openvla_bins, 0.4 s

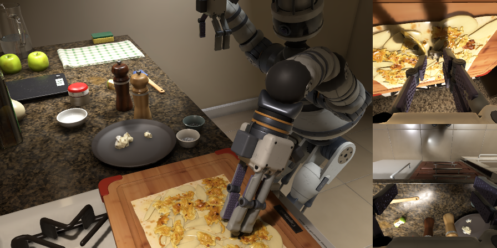R 78 -250 1078, 1 85 52, 40 48 -78, 120. L 81 149 575, -34 93 13, 43 28 -86, 28. Camera 529, -1 -85 -52

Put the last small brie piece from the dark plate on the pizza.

128 128 128 128 128 128 255 126 111 123 123 128 132 60
